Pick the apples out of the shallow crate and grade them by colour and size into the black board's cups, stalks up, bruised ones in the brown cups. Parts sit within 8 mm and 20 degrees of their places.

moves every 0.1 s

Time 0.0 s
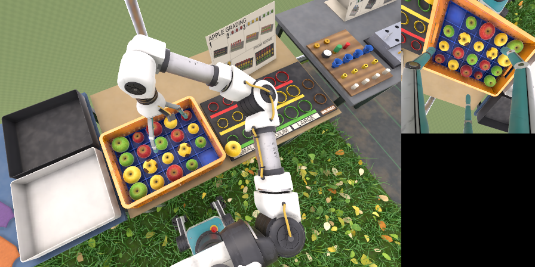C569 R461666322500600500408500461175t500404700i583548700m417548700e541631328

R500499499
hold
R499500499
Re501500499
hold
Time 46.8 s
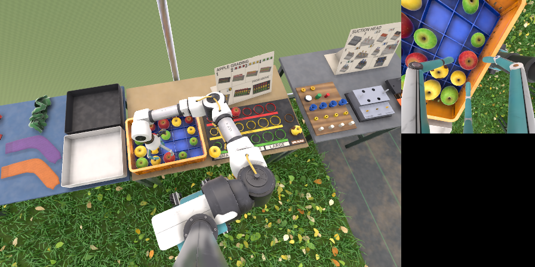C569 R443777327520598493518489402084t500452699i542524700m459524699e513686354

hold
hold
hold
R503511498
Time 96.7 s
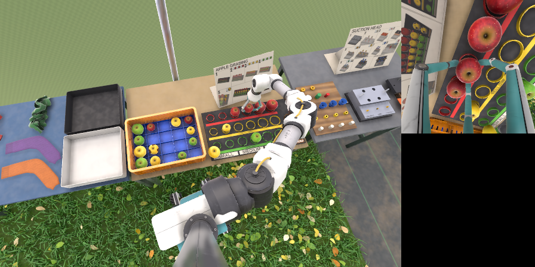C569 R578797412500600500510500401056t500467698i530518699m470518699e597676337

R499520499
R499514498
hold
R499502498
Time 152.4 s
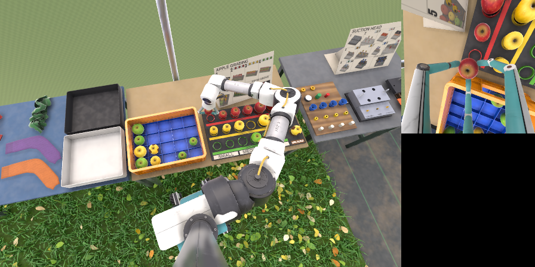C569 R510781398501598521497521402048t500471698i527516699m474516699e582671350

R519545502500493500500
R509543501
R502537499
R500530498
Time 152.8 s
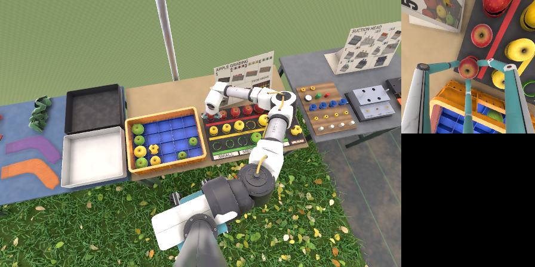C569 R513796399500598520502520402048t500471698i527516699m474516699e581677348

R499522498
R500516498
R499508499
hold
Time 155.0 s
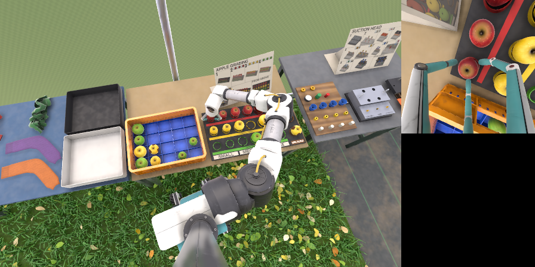C569 R514801398500598521502521402063t500462699i532519699m468519699e579680348

R498455493
R494445490t500499500e515474499
R484443484499499499500
R472449477499498498500
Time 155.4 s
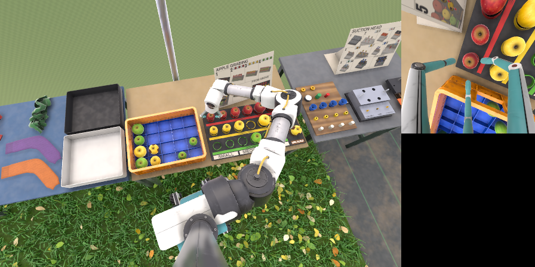C569 R511784396499598521502521402072t500457699i537521699m464521699e584672348

R458462470497496497500
R450473467497494497500
R444485466496493496500
R442493466496492495500e452504519
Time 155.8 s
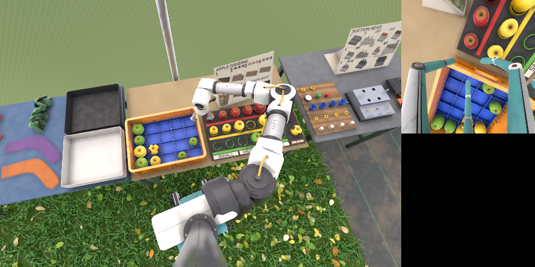C569 R496774385501598518509518402072t500457699i537521699m464521699e575670353

R441498466496492495500e446505518
R442500466497492495500
R442501465497492495500
R442501464497491495500
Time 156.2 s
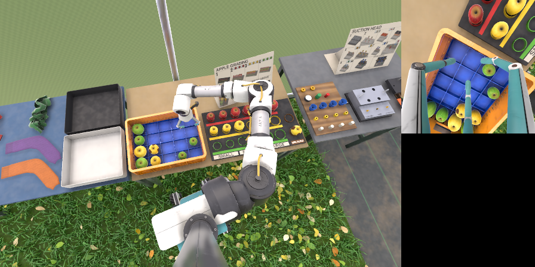C569 R476774373506599514519513403072t500457699i537521699m464521699e555673359

R441501465497491495500
R441501465497491495500
R442501465497492495500
R442501465497492495500
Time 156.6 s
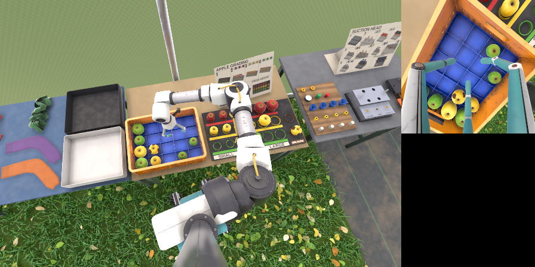C569 R456775361511599511530507405072t500457699i537521699m464521699e532676360

R442501465497492495500e435505489
R441501465498492495500
R441501465498493496500
R443501465499494496500
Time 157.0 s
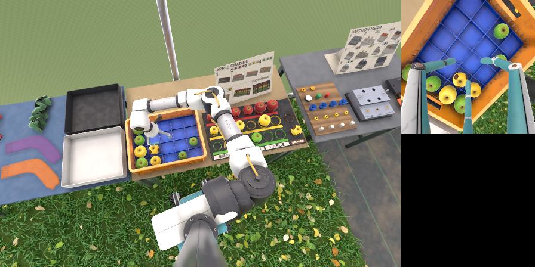C569 R436775349517598509540502408072t500457699i537521699m464521699e508678354

R448502467499495498500
R455502471500497499500
R466503479
R477503486
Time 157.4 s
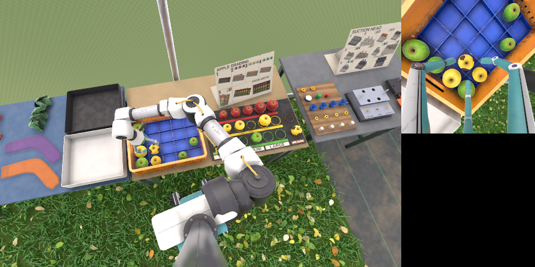C569 R420776339519598509543500410072t500457699i537521699m464521699e491680346

R488502493
R495501496
hold
hold
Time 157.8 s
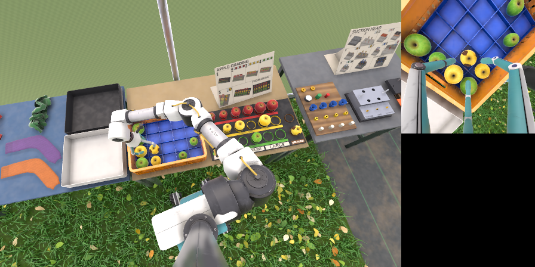C569 R417777338519598509543500410072t500457699i537521699m464521699e489681344

hold
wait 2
R501499499
R501500499
hold
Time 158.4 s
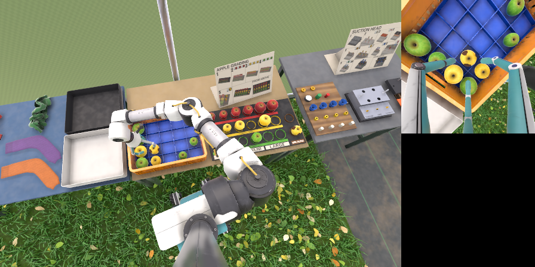C569 R417777338518598509543500410072t500457699i537521699m464521699e489681344

hold
hold
R501508500
R503518501
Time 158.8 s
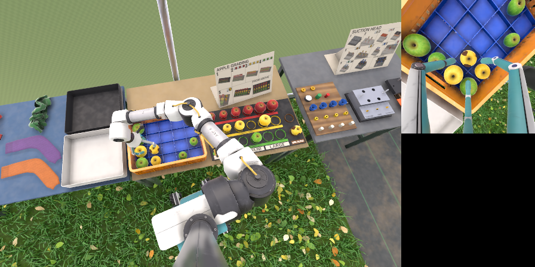C569 R418779338518598509543500410072t500457699i537521699m464521699e489681344

R506531503
R507538504
R507540503
R507537502
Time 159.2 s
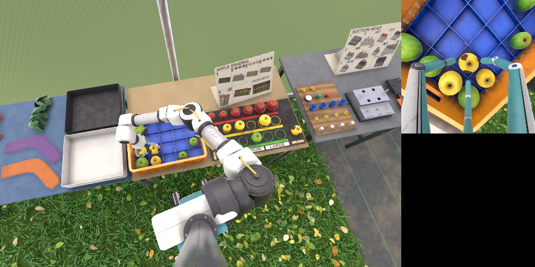C569 R420792339519598509543500410072t500457699i537521699m464521699e489688342

R506531501
R505526501
R504519501
R502513500
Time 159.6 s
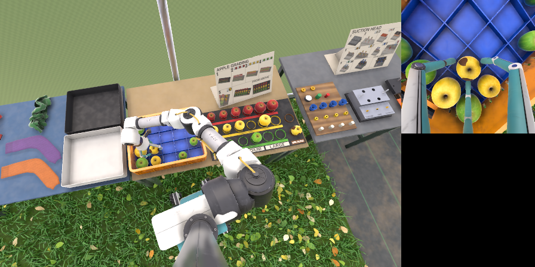C569 R422801340519598509543500410072t500457699i537521699m464521699e490693339

R501507500
hold
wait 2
Rt500503500i498499500m502499500
Rt500508500i493496500m507496500
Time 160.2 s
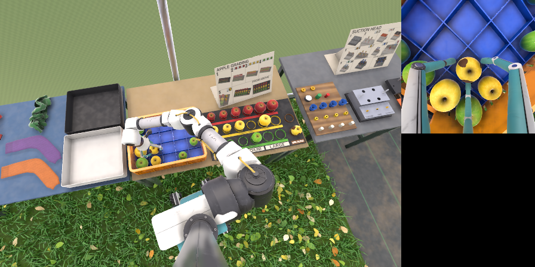C569 R422803340518598509543500410072t500458699i537521699m464521699e490694339

Rt500501500i499499500m501499500
Rt500508499i489494499m510494499
Rt500517496i478487495m522487495
Rt500528493i465480489m535480489
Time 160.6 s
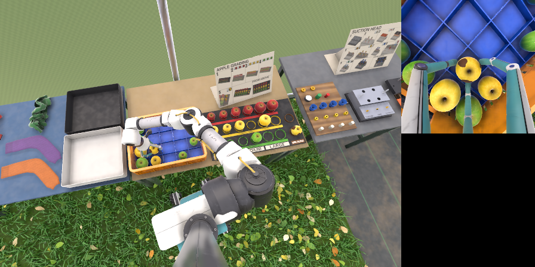C569 R422802340518598509543500410060t500464699i532518699m469518699e490694339

R500497499t500527492i465480488m535481488
R500492498t500526493
R500484498t500525494m534480488
R499474499t500524494i466479488
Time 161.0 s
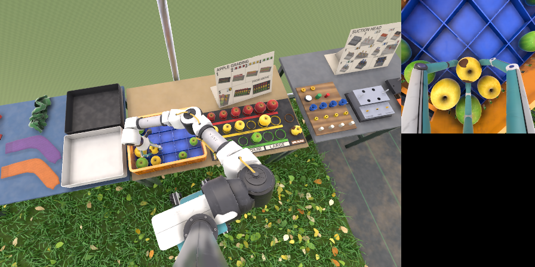C569 R422800340518598509543500410057t500466698i531519699m470518699e490693340

R500466499
R500460499
R501457500500500499500
R501463501
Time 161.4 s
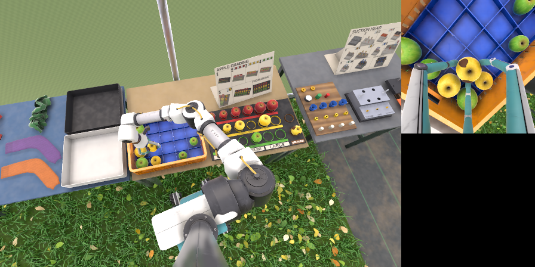C569 R422788340518598509544501410057t500466698i531519699m470518699e492686344

R502472501
R502484501
hold
hold
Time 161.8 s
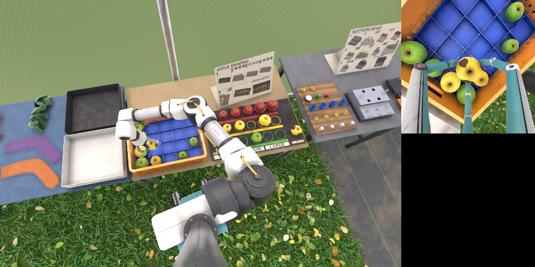C569 R423781341519598509544500410057t500466698i531519699m470518699e494682346

Rm535481488
hold
R500497499
R504488503
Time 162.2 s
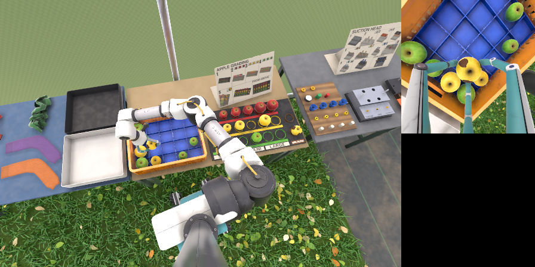C569 R423780341519598509544500410057t500466698i531519699m470518699e494682346

R510478509
R521469520500499500500
R532468530
R541474539500499500500
